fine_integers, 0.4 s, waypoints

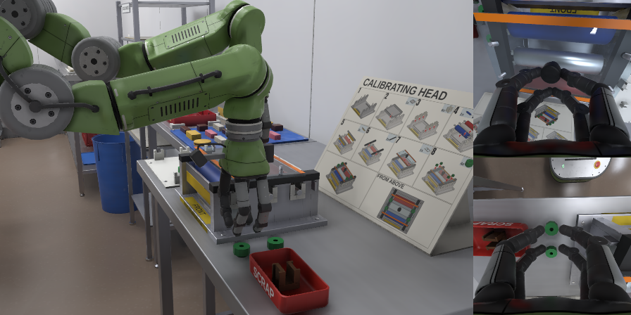R 398 -217 50, -1 0 -100, 1 100 0, 21, tips 19 -18 146, 18 19 146, -18 18 146, -18 -19 146. L 506 -12 131, 3 -15 -99, -3 99 -15, 23, tips 18 18 144, 18 -22 148, -18 -4 145, -18 5 145. Base. Camera 98 -925 381, 36 89 -27, 93 -38 0
39848,-21684,4963,-125,-31352,20,2133,1857,-1841,14617,1842,1892,14644,-1842,1823,14628,-1842,-1876,14632,50570,-1232,13125,-479,31090,-2412,2344,1827,1753,14424,1842,-2192,14757,-1842,-387,14538,-1842,518,14505,0,0,0

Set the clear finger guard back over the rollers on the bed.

39847,-21751,4956,-125,-31357,16,2161,1856,-1859,14621,1842,1945,14640,-1842,1858,14639,-1842,-1911,14643,50784,-1039,12957,-507,31027,-2482,863,1835,-1074,13008,1842,2480,11763,-1842,3594,11263,-1842,-3457,11372,4,6,-3
